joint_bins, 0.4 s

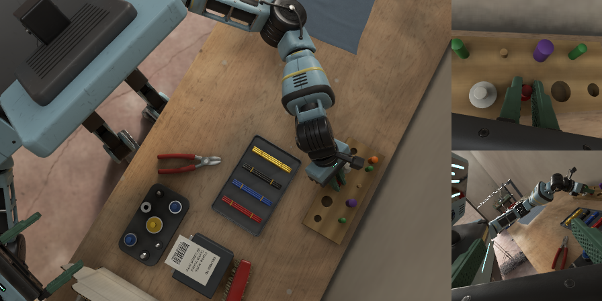R joints 68 40 20 117 -54 88 5, 391 -270 317, 12 99 -7, 91 -14 -39, 110. L joints 101 37 -64 81 -133 70 43, 730 256 40, 65 -1 -76, 2 -100 3, 14. Torso joints 375. Camera 579 -19 1055, -12 13 -99, 71 70 1

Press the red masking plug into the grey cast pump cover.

128 128 128 128 128 128 128 255 133 128 130 130 131 134 127 1 128
